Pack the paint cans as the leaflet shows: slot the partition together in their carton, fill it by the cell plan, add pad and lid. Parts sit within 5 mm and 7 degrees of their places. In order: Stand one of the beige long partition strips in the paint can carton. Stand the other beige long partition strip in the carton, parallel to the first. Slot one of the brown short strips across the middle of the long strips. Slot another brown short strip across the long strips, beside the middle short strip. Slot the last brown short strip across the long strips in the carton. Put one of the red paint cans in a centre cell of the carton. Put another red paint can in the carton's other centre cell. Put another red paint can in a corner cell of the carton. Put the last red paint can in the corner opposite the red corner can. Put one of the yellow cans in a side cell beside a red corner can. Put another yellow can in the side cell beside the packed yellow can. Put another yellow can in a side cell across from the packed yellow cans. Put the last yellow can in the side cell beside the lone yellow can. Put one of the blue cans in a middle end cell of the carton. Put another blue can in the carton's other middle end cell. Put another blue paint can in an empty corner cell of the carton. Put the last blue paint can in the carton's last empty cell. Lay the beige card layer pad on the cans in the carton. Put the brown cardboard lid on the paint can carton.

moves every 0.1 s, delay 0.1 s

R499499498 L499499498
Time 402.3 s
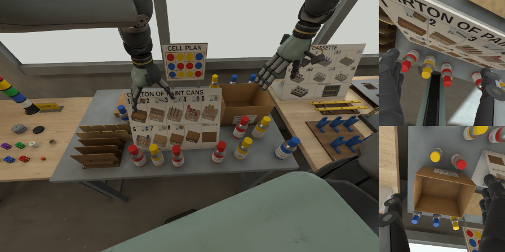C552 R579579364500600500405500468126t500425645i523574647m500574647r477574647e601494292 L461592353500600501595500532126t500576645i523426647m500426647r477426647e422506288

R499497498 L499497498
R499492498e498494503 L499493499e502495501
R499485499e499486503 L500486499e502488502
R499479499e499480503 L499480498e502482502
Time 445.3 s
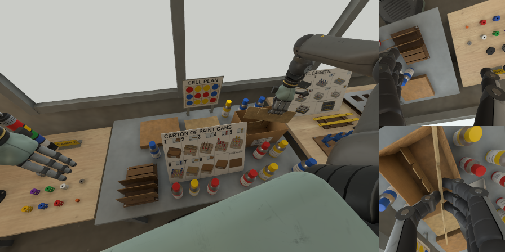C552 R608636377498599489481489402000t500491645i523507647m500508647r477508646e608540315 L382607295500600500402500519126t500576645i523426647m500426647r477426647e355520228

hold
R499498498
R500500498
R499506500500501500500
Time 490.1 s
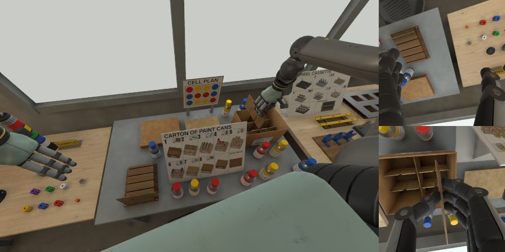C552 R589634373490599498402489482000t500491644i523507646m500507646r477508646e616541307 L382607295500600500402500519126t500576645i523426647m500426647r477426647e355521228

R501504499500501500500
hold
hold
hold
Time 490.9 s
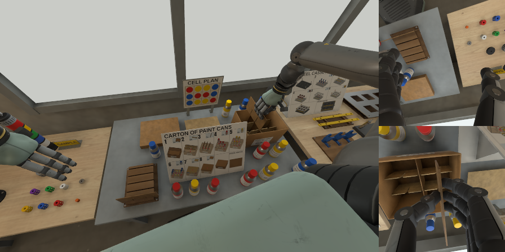C552 R590637372490599498402489483000t500491644i523507647m500507646r477507646e617543306 L382607295500600500402500519126t500576645i523426647m500426647r477426647e356520228

hold
hold
R500505498500500501500
R501512497499501502500
R501514497
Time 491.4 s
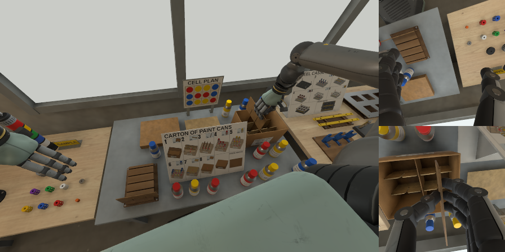C552 R590637372489599498402489483000t500491644i523507647m500507646r477507646e617543306 L382607295500600500402500519126t500576645i523426647m500426647r477426647e356520228

R500513498e497506504
R500515499e498510504
R500518499e496511505
R500523498
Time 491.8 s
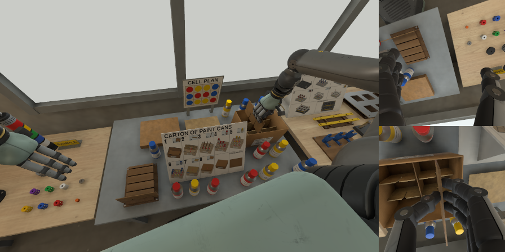C552 R590644372488599497402488484000t500491644i523507647m500507646r477507646e616546307 L382607295500600500402500519126t500576645i523426647m500426647r477426647e356520228

R500526498
R500522499e495512506
R500517499
R500514498
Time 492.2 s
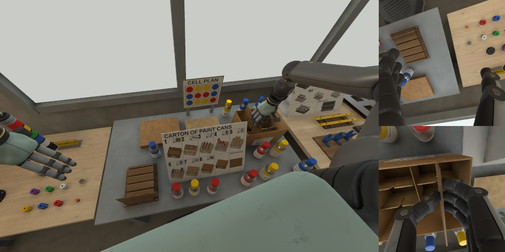C552 R590654372488599497402488484000t500491644i523507647m500507646r477507646e615550309 L382607295500600500402500519126t500576645i523426647m500426647r477426647e356520228

R499514499
R499516498
R500516498
R500510499
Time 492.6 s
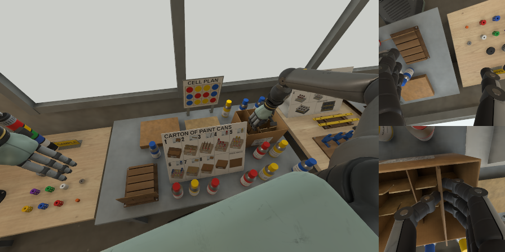C552 R590662372488599497402488484000t500491644i523507647m500507646r477507646e614553310 L382607295500600500402500519126t500576645i523426647m500426647r477426647e356521228

hold
hold
hold
R500501498t500511495i500493497m500495498r500494498
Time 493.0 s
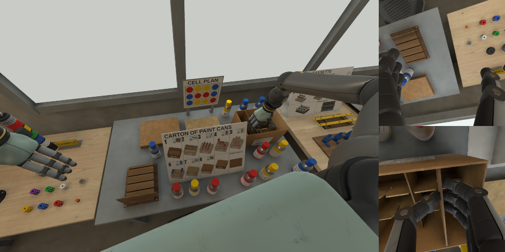C552 R590665372488599497402488484000t500491644i523507647m500507646r477507646e613554311 L382607295500600500402500519126t500576645i523426647m500426647r477426647e356521228

R500505499m500494498
R500506499
R500506499r500494497
R500506499
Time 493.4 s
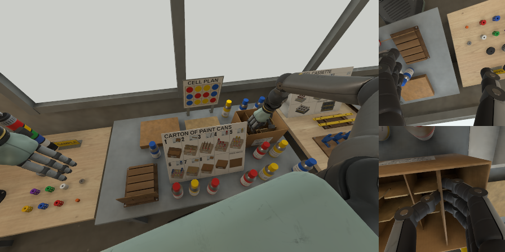C552 R590666372488599497402488484000t500491644i523506647m500507646r477507646e613555311 L382607295500600500402500519126t500576645i523426647m500426647r477426647e356521228

R499507498
R499507498
R500507499
R500510499
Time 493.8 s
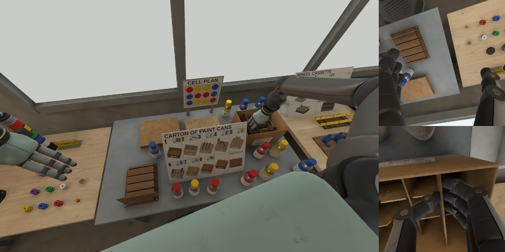C552 R590670372488599497402488484000t500491644i523506647m500507646r477507646e612556312 L382607295500600500402500519126t500576645i523426647m500426647r477426647e356521228

R499513499
R500513499
R500512499
R500510498
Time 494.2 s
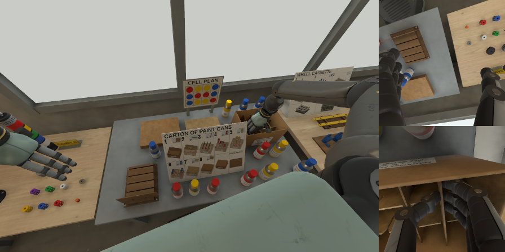C552 R590675372488599497402488484000t500491644i523506647m500507646r477507646e610558314 L382607295500600500402500519126t500576645i523426647m500426647r477426647e356521228

R500507499
R500503499
hold
hold
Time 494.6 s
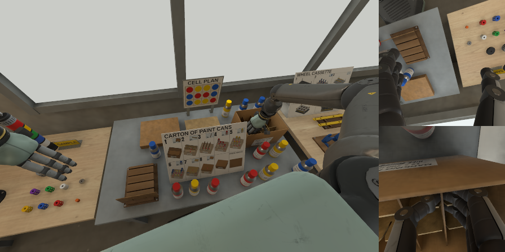C552 R590679372488599497402488484000t500491644i523506647m500507646r477507646e609560315 L382607295500600500402500519126t500576645i523426647m500426647r477426647e356521228

Rt500506498i500497499m500497499r500497499
Rt500501500i500499500m500499500r500499500
Rt500499500i500501500m500501500r500501500
hold
Rt500499500i500501500m500501500r500501500
Ri500501500m500502500r500501500
Rt500498500i500502500m500502500r500502500
Rt500497500
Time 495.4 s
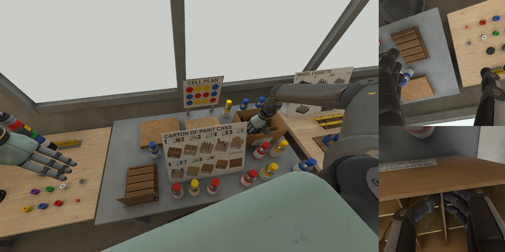C552 R590679372488599497402488484002t500489645i523508647m500509647r477509646e609560315 L382607295500600500402500519126t500576645i523426647m500426647r477426647e356521228

Rt500498500
Rt500499500i500503500m500502500r500502500
hold
hold
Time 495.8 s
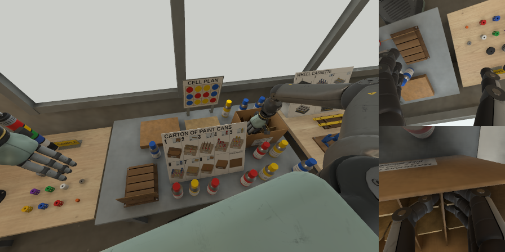C552 R590679372488599497402488484006t500487645i523510647m500511647r477511646e609560315 L382607295500600500402500519126t500576645i523426647m500426647r477426647e356521228

hold
R500484499
R500468499t500498500i500501500m500502500r500502500e507483496
R500453499t500497500i500502500m500503500r500503500e511479492
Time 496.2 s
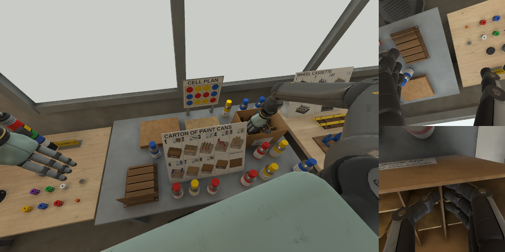C552 R590675372488599497402488484007t500487645i523512647m500512647r477512646e610559314 L382607295500600499402500519126t500576645i523426647m500426647r477426647e356521228

R499443498
R498437497500496500500
R495437496500493500500
R487438492499490500500
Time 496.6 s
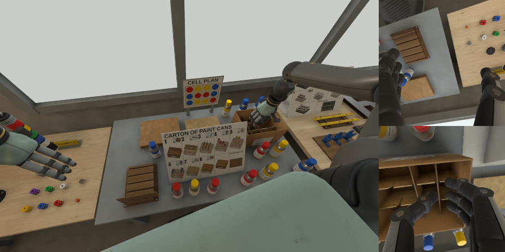C552 R590650371488599498403488480013t500484645i523514647m500514647r477514646e616550308 L382607295500600500402500519126t500576645i523426647m500426647r477426647e356520228

R478443487499488499500
R467452480500487499500
R458464474499487500500e498487501
R451478469499486500500e494487506
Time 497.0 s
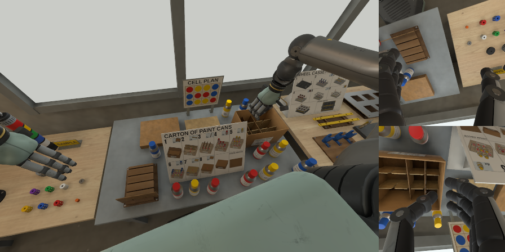C552 R579628365489599496407488464013t500484645i523514647m500514647r477514646e619545304 L382607295500600499402500519126t500576645i523426647m500426647r477426647e356520228

R446489467500485500500e492490509
R446501467500484500500e488494514
R447508468499484500500e481489520
R446513467499484500500e476487524
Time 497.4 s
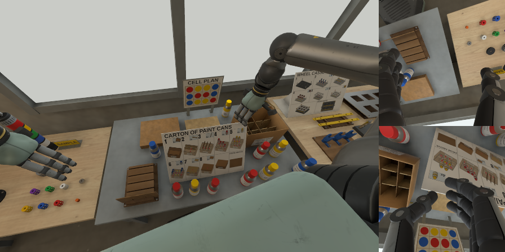C552 R556625352491599494418489444013t500484645i523514647m500514647r477514646e616541307 L382607295500600500402500519126t500576645i523426647m500426647r477426647e356520228

R448515468500484501500e473492525
R448518467500483501500e468496528
R448518468500482501500e461498531
R448518468500482501500e455500532
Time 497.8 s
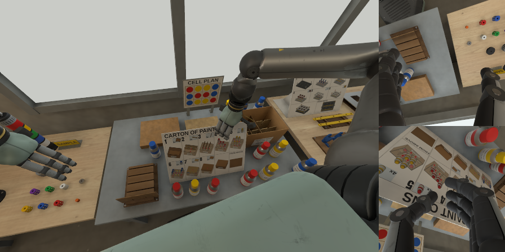C552 R533632339493599491434489426013t500484645i523514647m500514647r477514646e605537318 L382607295500600500402500519126t500576645i523426647m500426647r477426647e356520228

R448519468500483501500
R450519468500483501500
R450518469500483501500
R449518468500483500500
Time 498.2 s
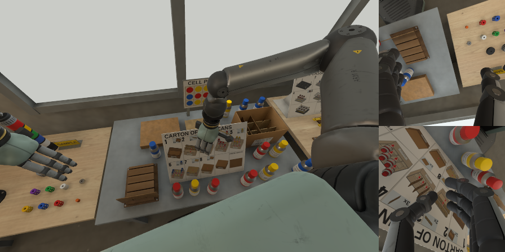C552 R511641326496599490456489411013t500484645i523514647m500514647r477514646e584539332 L382607295500600500402500519126t500576645i523426647m500426647r477426647e356521228

R449518468500484500500
R450518469500485501500
R450519468500484501500
R450519468500485501500e433515499
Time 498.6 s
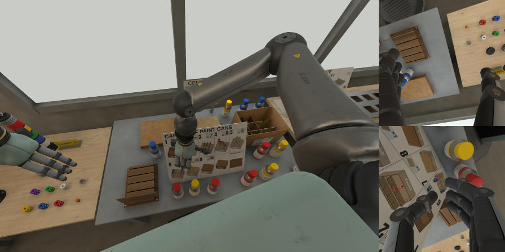C552 R488650313498599489479489403013t500484645i523514647m500514647r477514646e557545340 L382607295500600500402500519126t500576645i523426647m500426647r477426647e356521228

R451518469500486501500e435513493
R450518469501486501500
R450518468501487501500
R451517469500489501500
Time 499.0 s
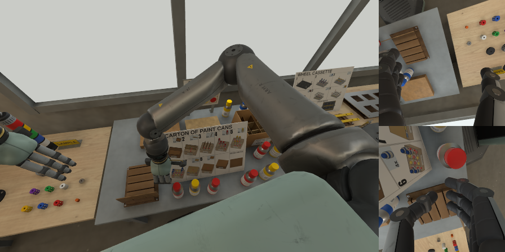C552 R466657300501599489500489401013t500484645i523514647m500514647r477514646e527550338 L382606295500600500402500519126t500576645i523426647m500426647r477426647e357520228

R455517472500490500500
R464514477500492500500
R475509483500495501500
R488504491
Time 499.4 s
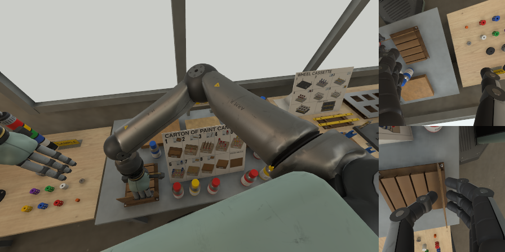C552 R448664289503599489514489402013t500484645i523514647m500514647r477514646e505558328 L383607295500600500402500519126t500576645i523426647m500426647r477426647e357520228

R497501497500499501500
hold
R502499500
hold
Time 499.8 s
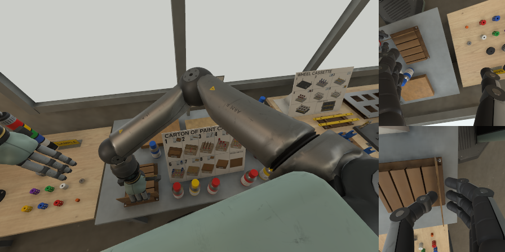C552 R445665288502599489516489402013t500484645i523514647m500514647r477514646e502559326 L383606295500600500402500519126t500576645i523426647m500426647r477426647e357520228

hold
R502499500
hold
hold
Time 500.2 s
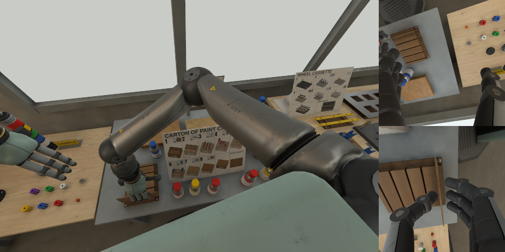C552 R446665288502599489515489402013t500484645i523514647m500514647r477514646e502559326 L382607295500600500402500519126t500576645i523426647m500426647r477426647e357520228

R502500500
hold
hold
R501509499
R502519499e494509495
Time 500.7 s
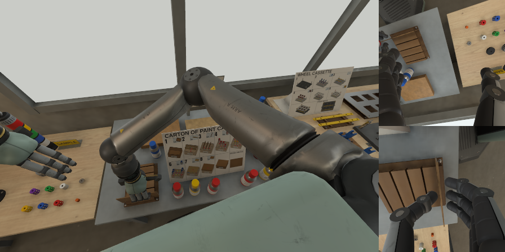C552 R446665288502599489515489402013t500484645i523514647m500514647r477514646e502559326 L382607295500600500402500519126t500576645i523426647m500426647r477426647e357520228

R502520499e495510495
R501516500
R501515500
R501513500
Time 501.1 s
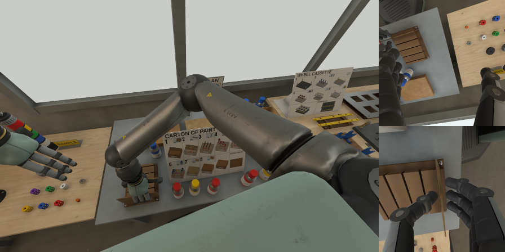C552 R446674288502599489515489402013t500484645i523514647m500514647r477514646e501564325 L382607295500600500402500519126t500576645i523426647m500426647r477426647e357520228

R501508499
hold
hold
Rt500502500i500497500m500498500r500499500
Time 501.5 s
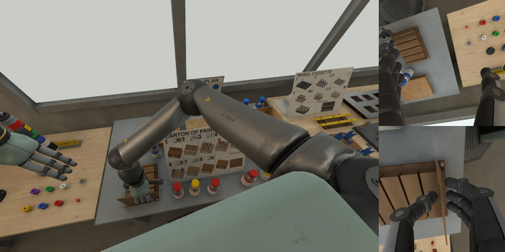C552 R446678288502599489516489402013t500484645i523514647m500514647r477514646e500566324 L382607295500600500402500519126t500576645i523426647m500426647r477426647e357520228

Rt500505500i500494500m500494500r500495500
hold
Rt500505500i500494500m500494500r500495500
Rt500505500i500494500m500494500r500495500
Rt500505500m500495500r500495500
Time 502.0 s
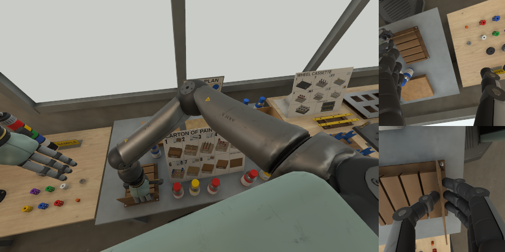C552 R446678288502599489516489402004t500488645i523508647m500509647r477510647e500566324 L382607295500600500402500519126t500576645i523426647m500426647r477426647e357520228

Rt500500499i500498499r500495500
Rt500503498i500497498m500498498r500499499
Rt500507496i500496497m500497497r500499498
Rt500510496i500495498m500496498r500499499
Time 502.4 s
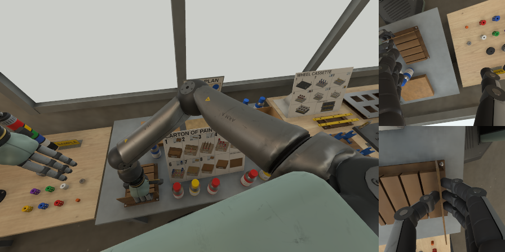C552 R446678288502599489516489402000t500488645i523506647m500506647r477507647e500566324 L382607295500600500402500519126t500576645i523426647m500426647r477426647e357520228

Rr500498499
hold
Rm500495498
hold
